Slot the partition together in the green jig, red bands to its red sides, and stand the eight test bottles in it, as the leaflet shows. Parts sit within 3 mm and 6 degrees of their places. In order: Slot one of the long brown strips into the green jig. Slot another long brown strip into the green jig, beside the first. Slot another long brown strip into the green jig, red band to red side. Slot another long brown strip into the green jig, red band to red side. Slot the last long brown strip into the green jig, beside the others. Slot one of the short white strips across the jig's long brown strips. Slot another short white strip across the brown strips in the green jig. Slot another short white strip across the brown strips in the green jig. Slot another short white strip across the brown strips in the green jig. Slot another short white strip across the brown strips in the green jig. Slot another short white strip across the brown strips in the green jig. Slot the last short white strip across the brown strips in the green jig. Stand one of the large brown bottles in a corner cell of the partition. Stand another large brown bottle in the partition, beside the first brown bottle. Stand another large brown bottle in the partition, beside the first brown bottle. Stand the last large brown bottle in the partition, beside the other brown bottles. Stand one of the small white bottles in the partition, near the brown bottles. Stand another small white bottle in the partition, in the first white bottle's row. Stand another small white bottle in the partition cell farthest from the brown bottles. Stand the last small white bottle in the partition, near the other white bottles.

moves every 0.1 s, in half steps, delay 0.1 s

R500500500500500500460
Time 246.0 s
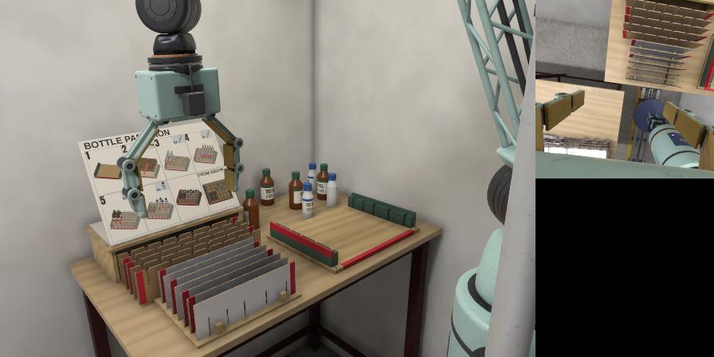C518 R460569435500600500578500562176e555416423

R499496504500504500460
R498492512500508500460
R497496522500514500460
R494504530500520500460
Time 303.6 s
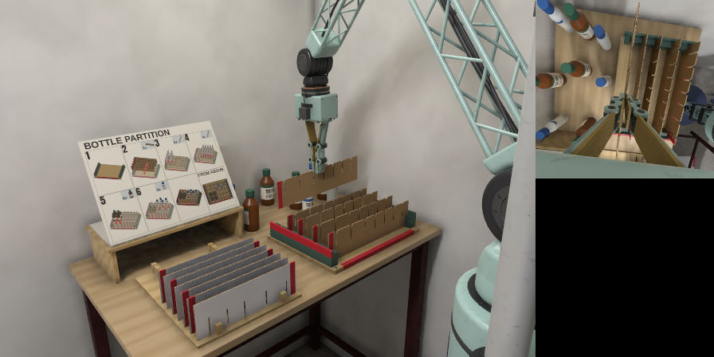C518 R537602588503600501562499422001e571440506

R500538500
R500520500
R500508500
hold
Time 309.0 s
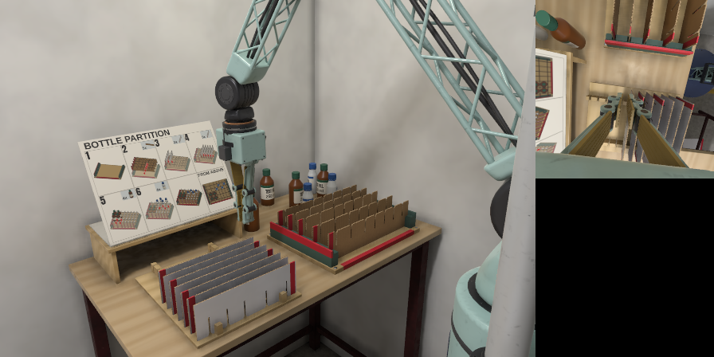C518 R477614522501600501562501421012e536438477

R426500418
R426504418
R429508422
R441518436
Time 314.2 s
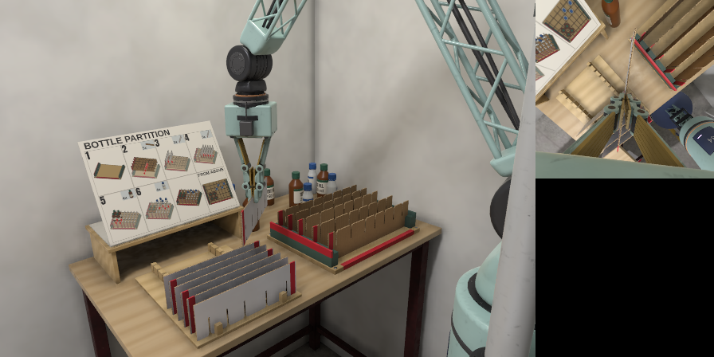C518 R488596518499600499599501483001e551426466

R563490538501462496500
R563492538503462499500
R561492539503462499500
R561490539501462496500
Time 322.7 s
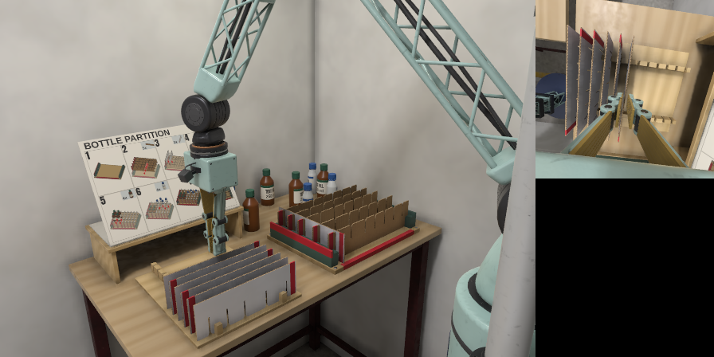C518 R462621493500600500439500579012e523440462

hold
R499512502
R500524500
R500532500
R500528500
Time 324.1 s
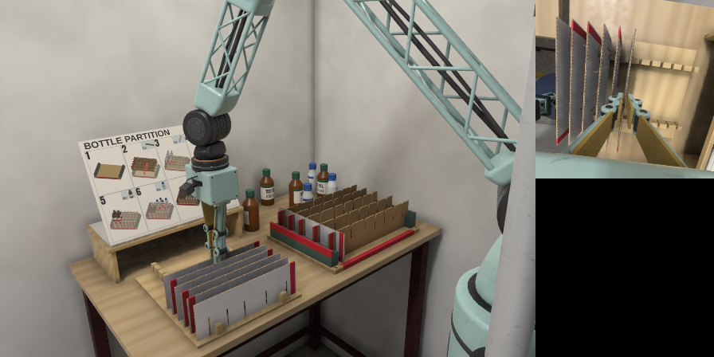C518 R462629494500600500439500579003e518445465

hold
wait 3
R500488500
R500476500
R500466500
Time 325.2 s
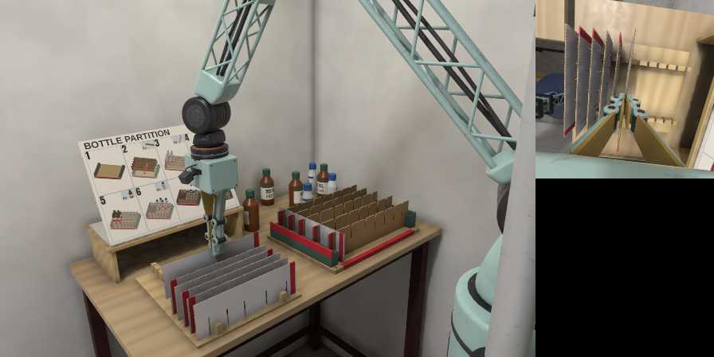C518 R462621494500600500439500579001e523440462

R502422501
R510430508499506497500
R523446518499514497500
R540466532499524497500
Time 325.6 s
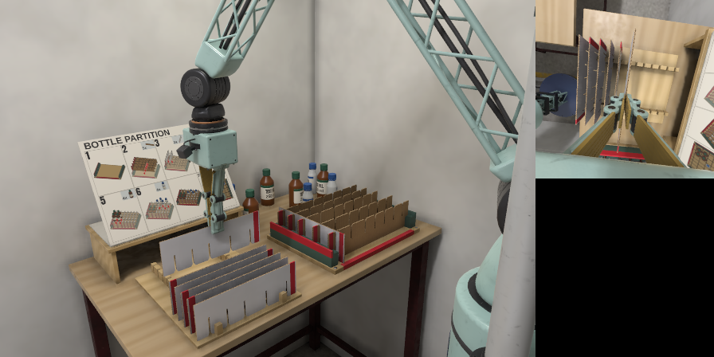C518 R463605494499600500440499580001e533432458

R556476542501532498500
R564482549501536498500
R566486549501538498500
R565490551501538498500
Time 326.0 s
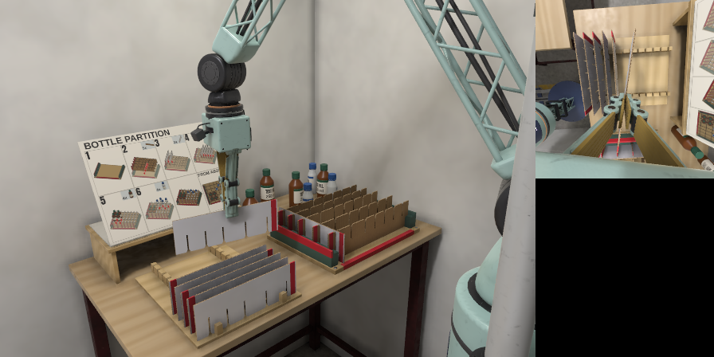C518 R473599502499600500458500591001e542428460

R565492551501538498500
R565492551501538496500
R566490549501538496500
R566492549503538497500
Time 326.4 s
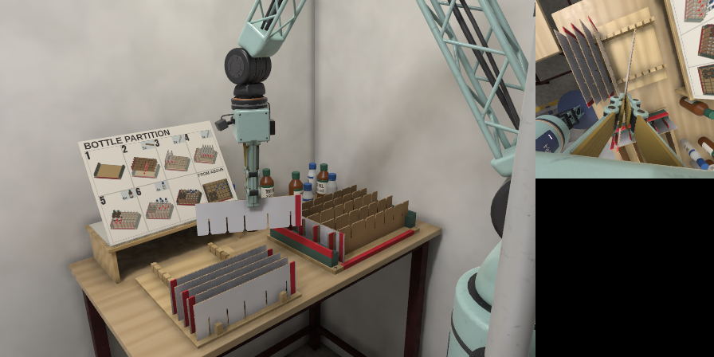C518 R487597513499600499485501599001e551425464

R568492550503538497500
R566492549501538496500
R565492551501538496500
R565492551501538496500
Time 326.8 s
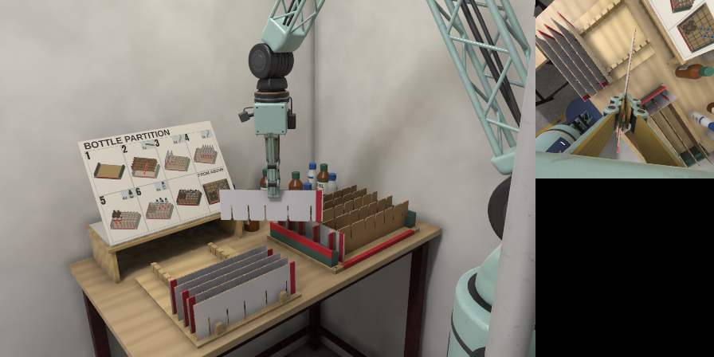C518 R501595523499600499513501599001e559423468

R565492551503538497500
R565492551503538497500
R565492551501538496500
R566492549501538498500
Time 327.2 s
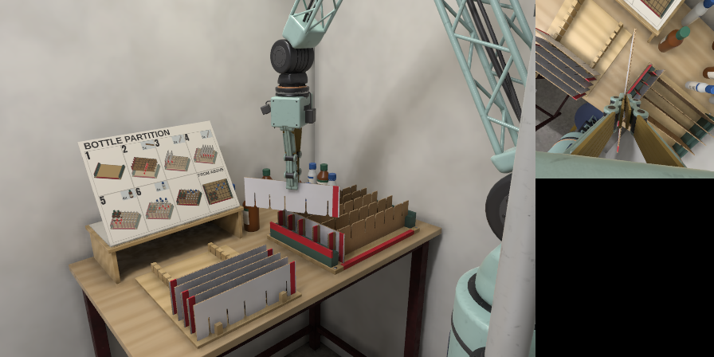C518 R515594534499600500540501591001e566422472

R566492549501538498500
R566494549503538497500
R563500551503536497500
R556508546501532496500
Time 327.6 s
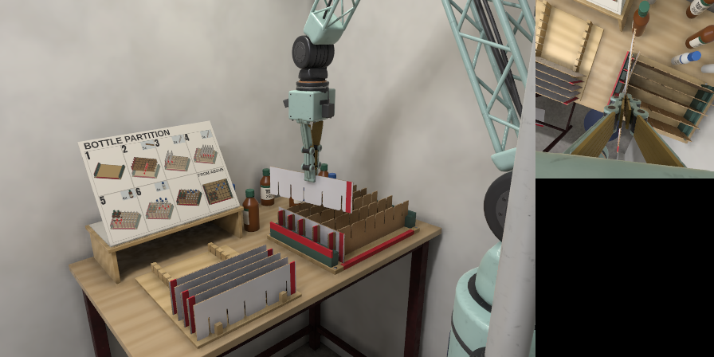C518 R529592544498600499564502577001e574422476

R547518537501528496500
R528536522501518496500
R512548508
R501548503
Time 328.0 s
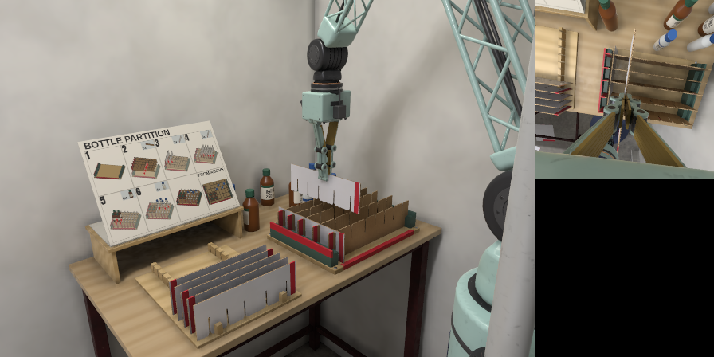C518 R539596552499600499578502562001e577424482

R500536500
R500520500
hold
hold
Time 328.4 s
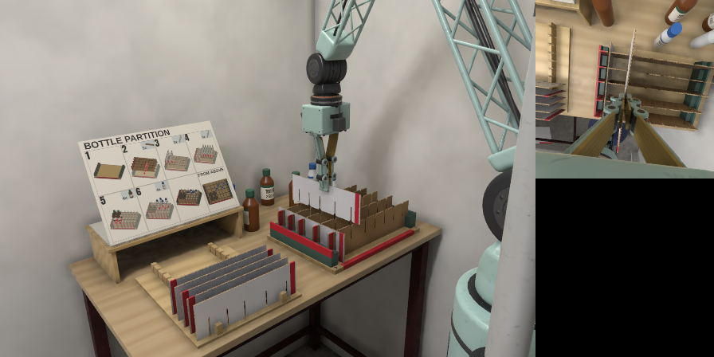C518 R539603552500600500578500562001e574427487

R500500500
hold
hold
R500508500
R500516500
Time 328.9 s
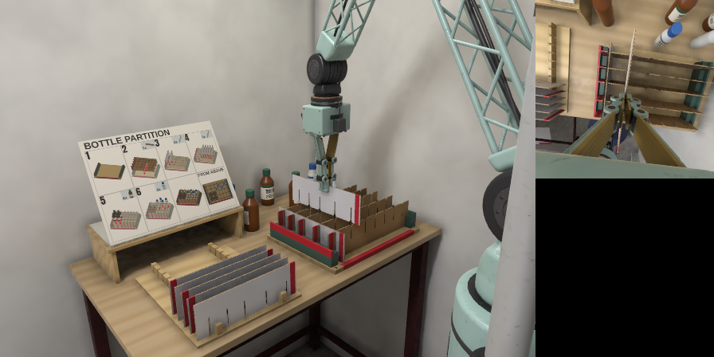C518 R539604552500600500578500562001e574427487

R500522500
R500524500
R500528500
R500536500
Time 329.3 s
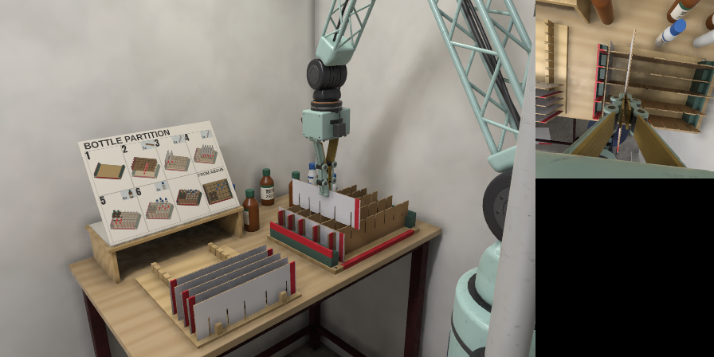C518 R539608552500600500578500562001e572429490

R500544500502500501500
R500552500
R500554500
R500552500
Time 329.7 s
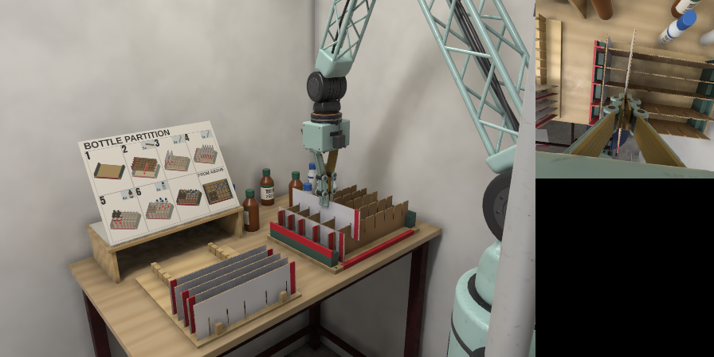C518 R539617552500600500578500562001e569433496

R500542500
R500532500
R500522500
R500514500
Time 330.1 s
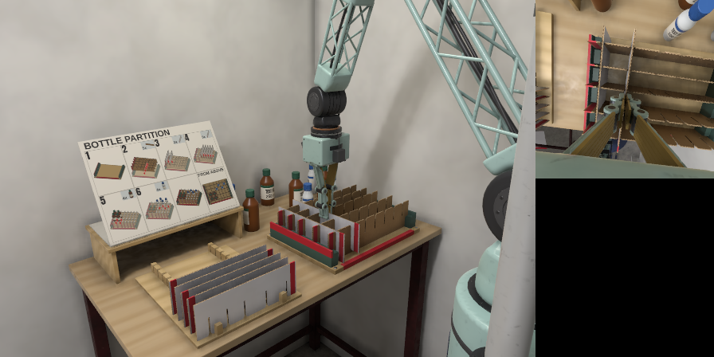C518 R539626552500600500578500562001e566438502

hold
hold
R500502500
hold
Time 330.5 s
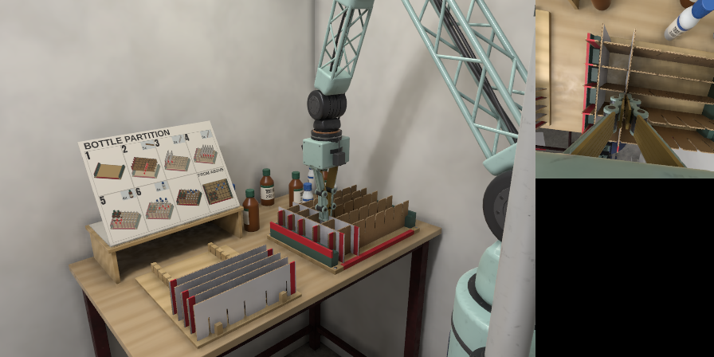C518 R539628552500600500578500562001e565439503

hold
R500502500500500500510
R501502498500500500506
hold
R500502500
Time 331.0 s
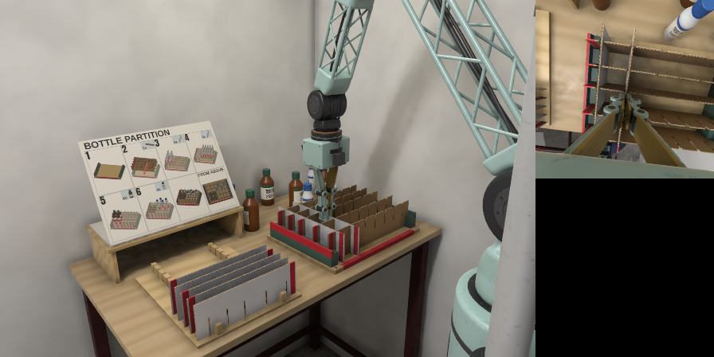C518 R539628552500600500578500562002e565439503

hold
hold
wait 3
R500478500
R499458497
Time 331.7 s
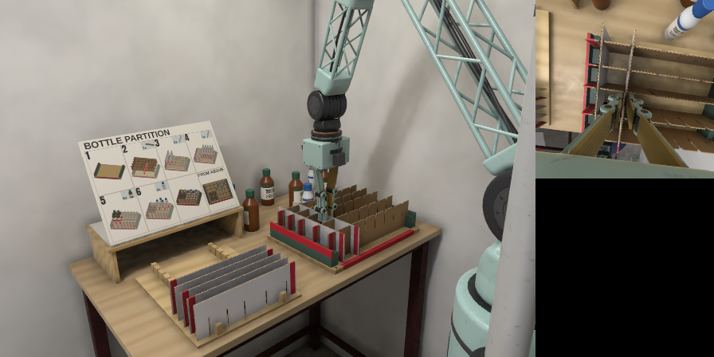C518 R539628552500600500578500562012e565439503

R492446491500506500500
R482454485500512500500
R464466469498522499500
R446476453498530499500
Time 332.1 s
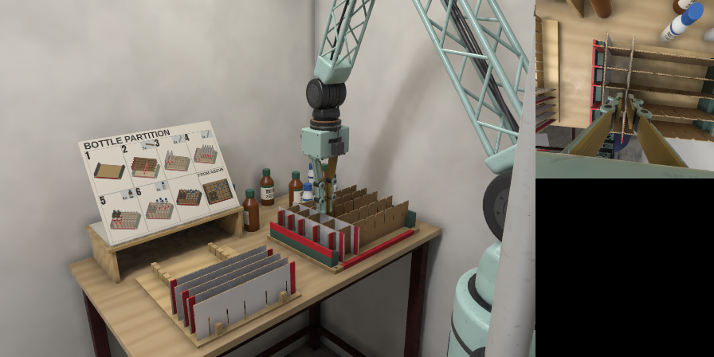C518 R537619550500600501581500559012e568433496

R436488445498536499500
R435494442498538499500
R436496440497540501500
R434498440499540502500
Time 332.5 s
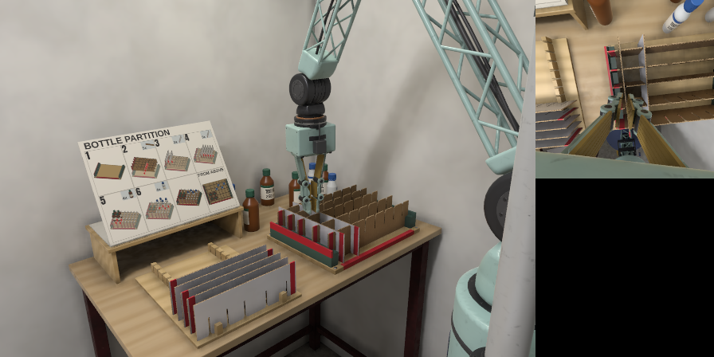C518 R525615540501600501593499537012e561431487

R434498440499540504500
R434498440497538503500
R436498440497538503500
R434500440497540503500
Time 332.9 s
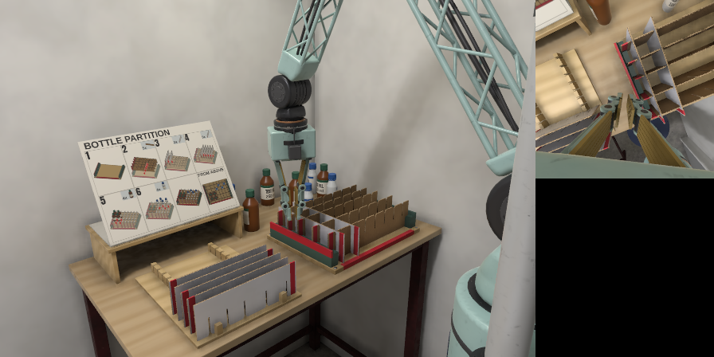C518 R511615527501600501600499509012e553430479

R434500440497540503500
R433498442497538503500
R433498442497538503500
R433498442497540503500
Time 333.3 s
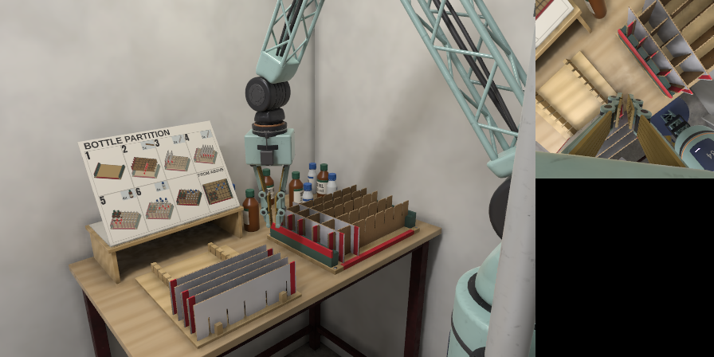C518 R497614515501600501598499480012e546431472

R433498442497540503500
R434498440497538503500
R434500440497538503500
R433500442499540504500
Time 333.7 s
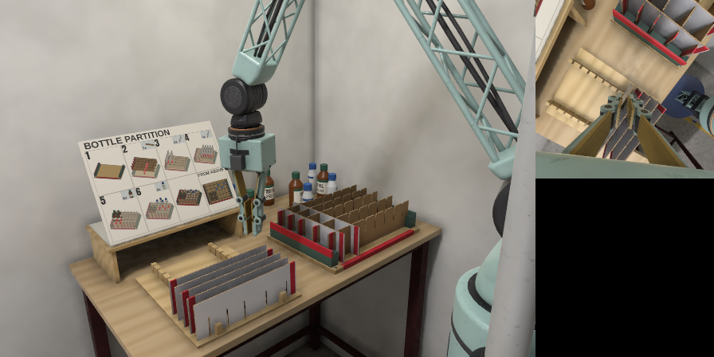C518 R483614503501600501588499453012e538432465

R433502442499540502500
R437508443497538501500
R442518451497532503500
R456526462497526503500
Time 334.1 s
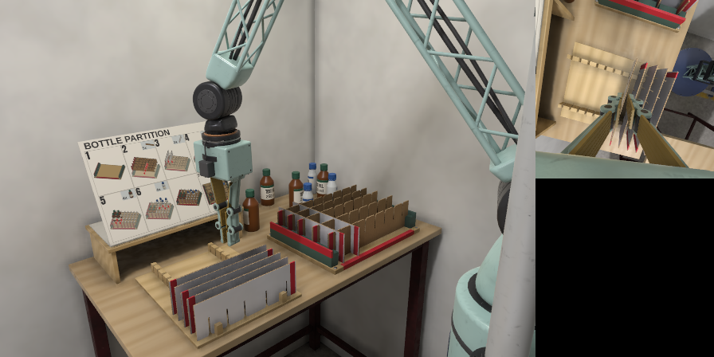C518 R469614490502600501571500429012e530434458

R474532477497514503500
R490534492
R500522500499500504500
hold
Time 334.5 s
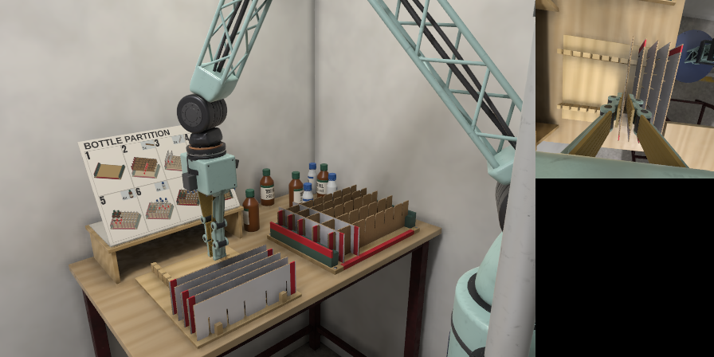C518 R463620485502600500562499421012e523438457

hold
hold
hold
R500512500
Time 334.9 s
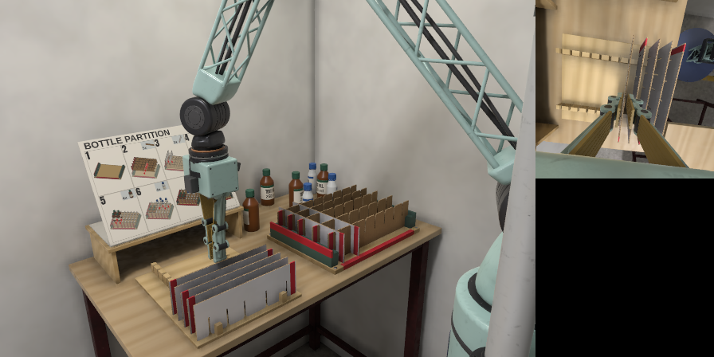C518 R463621485500600500561500421012e523439457

R500524500
R500530500
R500526500
R500522500
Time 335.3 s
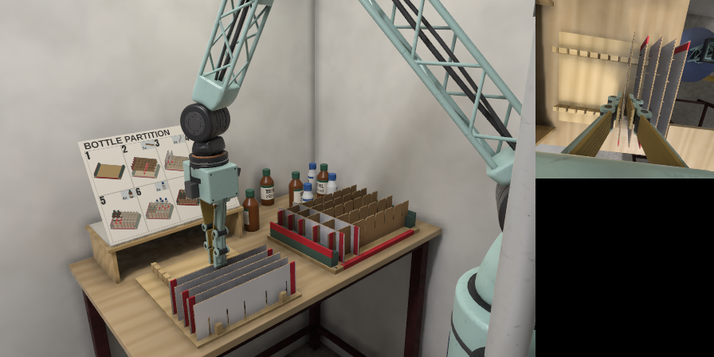C518 R463625485500600500562500421012e520441458

R500522500
hold
R500504500
hold
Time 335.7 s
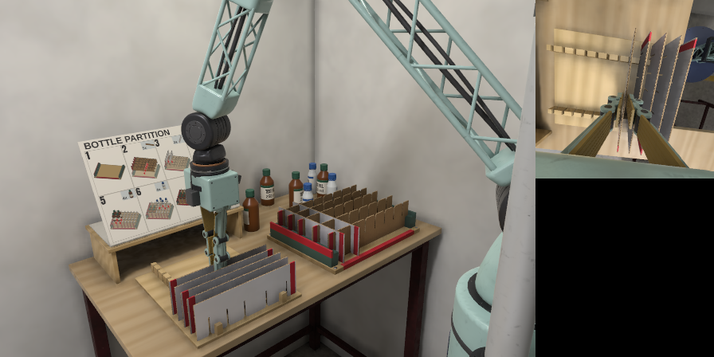C518 R463630485500600500562500421012e518443460

R500500500500500500488
hold
hold
hold
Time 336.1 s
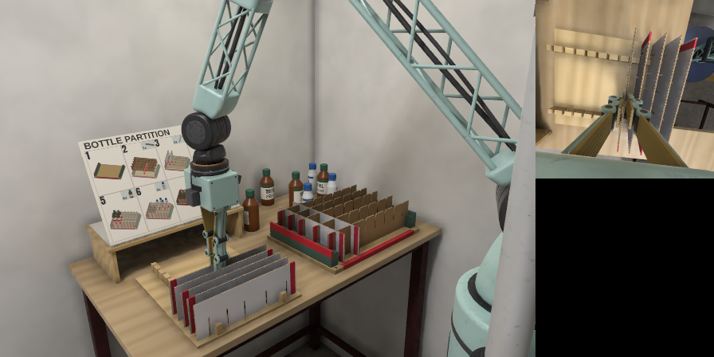C518 R463629485500600500562500421004e518443460

hold
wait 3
R500488500
R500474500
R500466500
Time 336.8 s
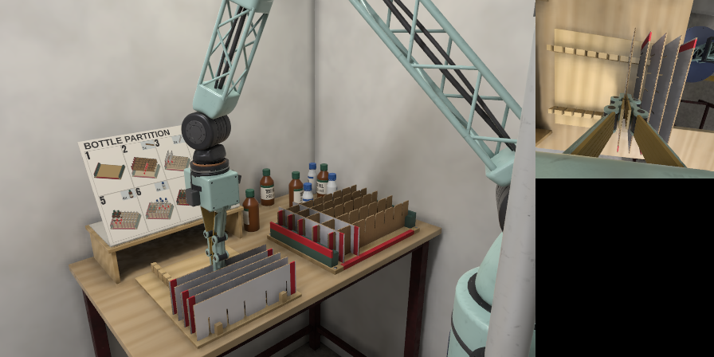C518 R463629485500600500562500421001e518443459

R500466500
R500456500
R500440500
R500426500
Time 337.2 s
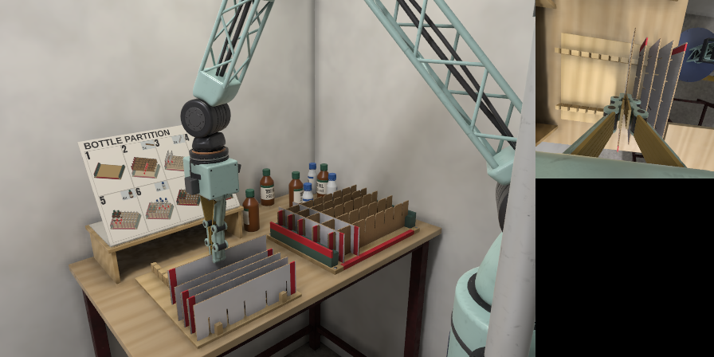C518 R463621485500600500562500421001e523438457

R501422503
R511432510499494497500
R526448523499486497500
R547466543498476499500
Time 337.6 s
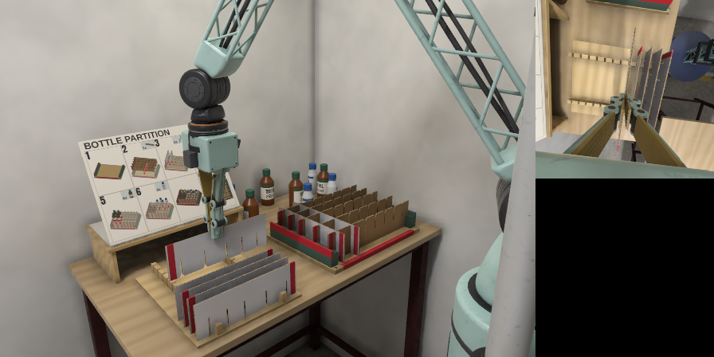C518 R464605486500600501563501422001e533431453

R565476558498468499500
R573484565501464498500
R575488565501462496500
R575492567503462497500
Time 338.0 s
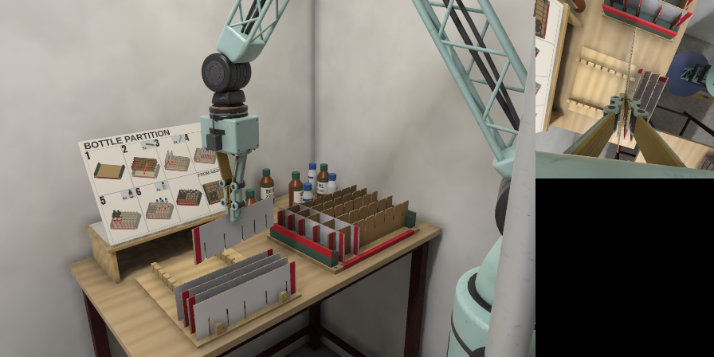C518 R476599496499600499578500438001e544426457

R576492568503462497500
R577492566503462497500
R575492565503462497500
R575492565503462497500
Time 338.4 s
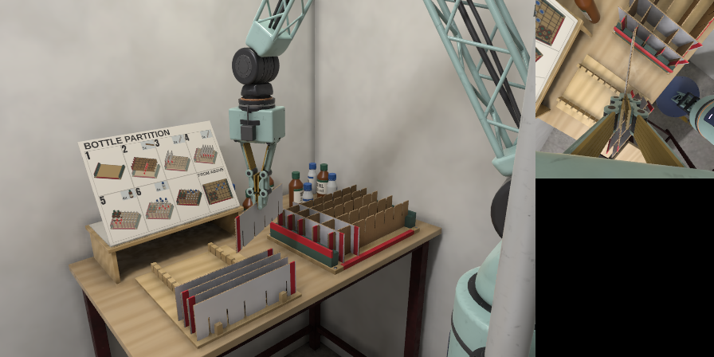C518 R492597510498600499593501462001e554424463

R575490567503462497500
R575492567503462497500
R575492567502462494500
R575492565504462495500
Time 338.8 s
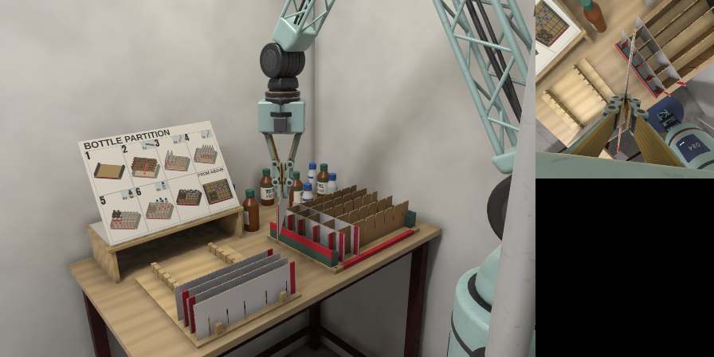C518 R508595524498600499599502489001e563422468

R575492567503462497500
R575492567503462497500
R575492567503462497500
R576492568503462497500
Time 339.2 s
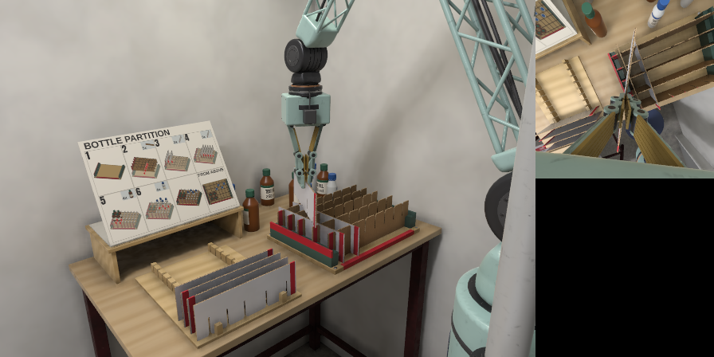C518 R524594537498600499598502518001e571422474

R576492568503462497500
R575496567504462495500
R573500565504462495500
R567508558503466497500
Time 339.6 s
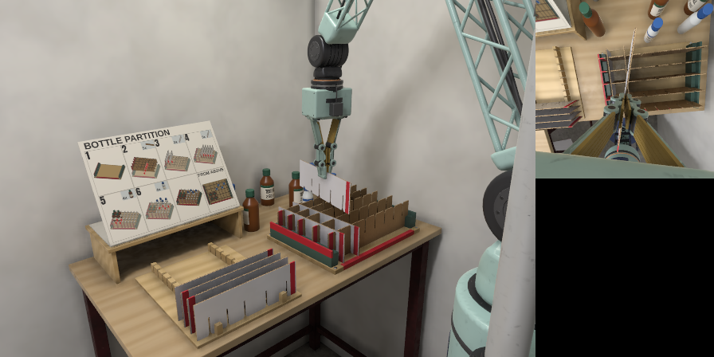C518 R540592551498600499590502544001e579422480

R555520550503472497500
R533536532503482497500
R515548513
R501548503
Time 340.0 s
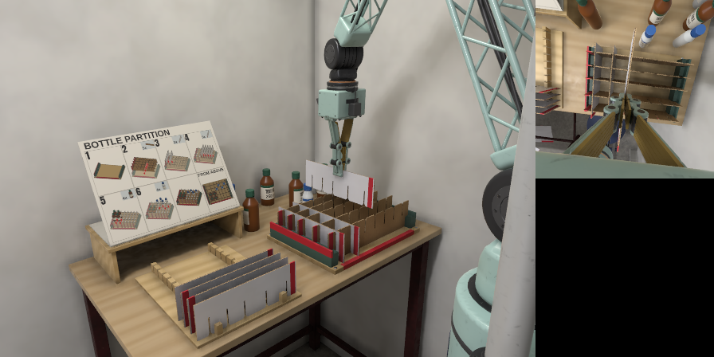C518 R551596561499600499579502562001e583425487

R498538499
R500520500
R500508500
R500500500500500500500
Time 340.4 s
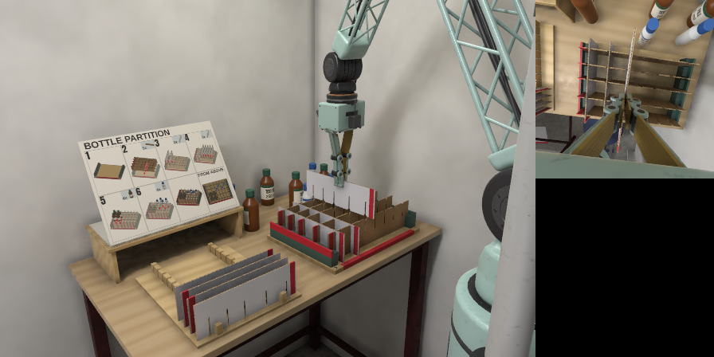C518 R552604561500600500578500562001e580428492

hold
hold
hold
R500508500
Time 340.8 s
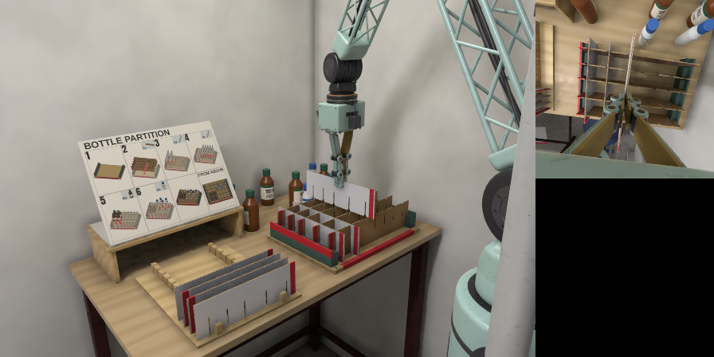C518 R552604562500600500578500562001e580428492

R500516500
R500522500
R500524500
R500530500
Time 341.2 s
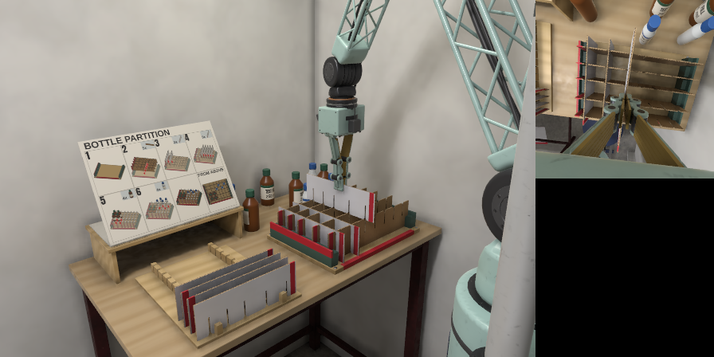C518 R552607561500600500578500562001e579429494

R500536500
R500544500
R500552500
R500556500
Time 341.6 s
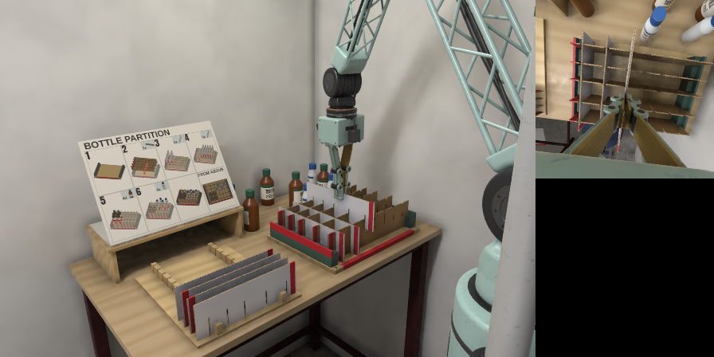C518 R552615561500600499578500562001e577433499

R500550500
R500542500
R500534500
R500522500
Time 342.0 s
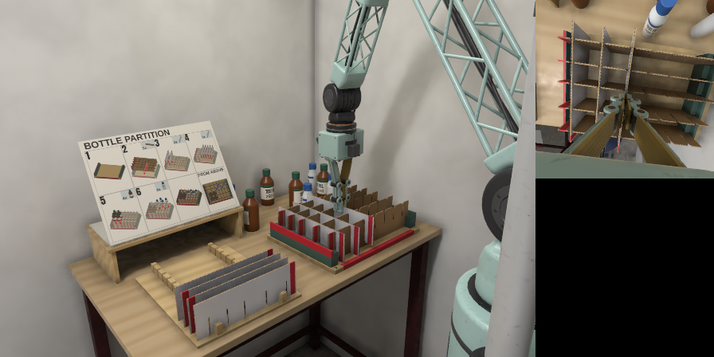C518 R552626562500600500578500562001e574438506

R500514500
hold
hold
hold
R500500500
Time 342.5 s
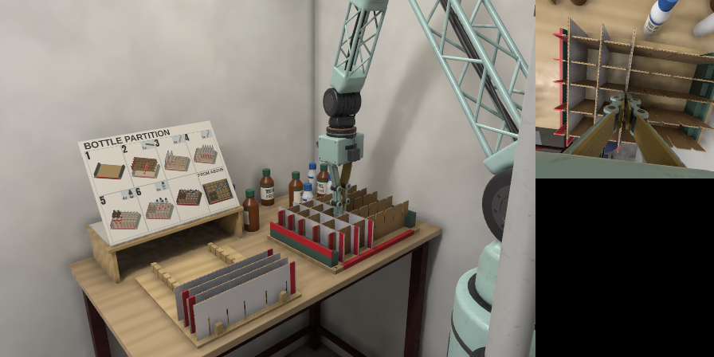C518 R552628561500600500578500562001e573440509

hold
hold
hold
R500500500500500500510
R500500500500500500506
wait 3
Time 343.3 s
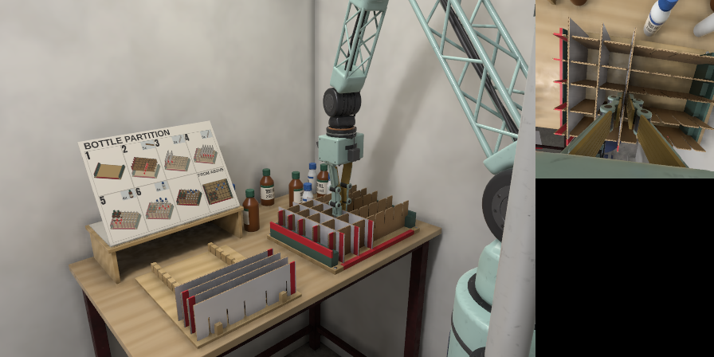C518 R552628561500600500578500562012e573440509

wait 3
R500482500
R499462497
R492448491500496500500
R482452484500490500500
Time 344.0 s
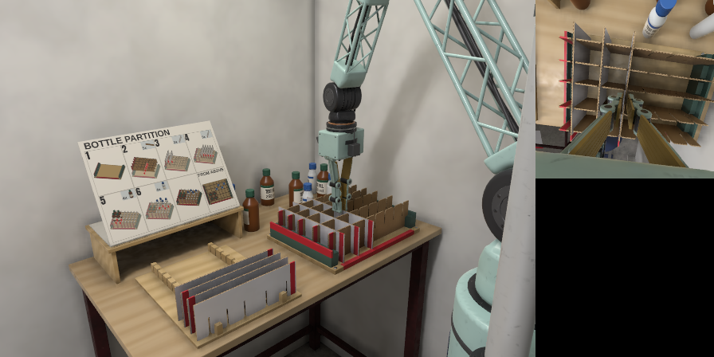C518 R551623561500600500578500562012e575438506

R463462465500480500500
R447476444498470499500
R434488434498462499500
R430494430498460499500
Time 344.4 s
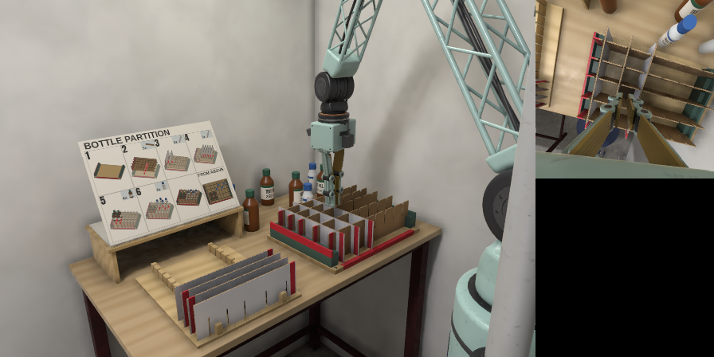C518 R543616553500600501566499575012e573432496

R429496430497460501500
R427498427497462501500
R429500428497462501500
R429498428497460503500
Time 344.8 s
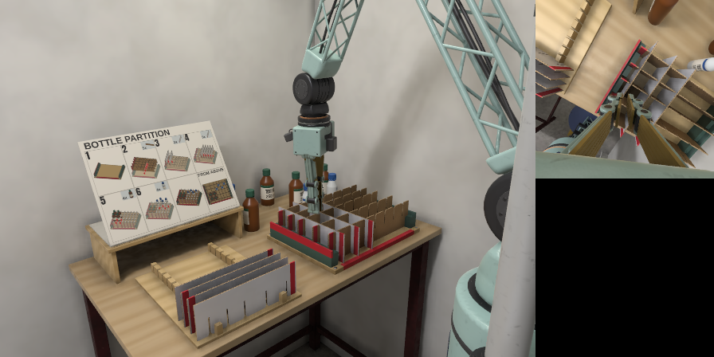C518 R528615538501600501543498590012e564430487

R430498430497460503500
R430498430497460503500
R429500430497460503500
R429500430495460503500
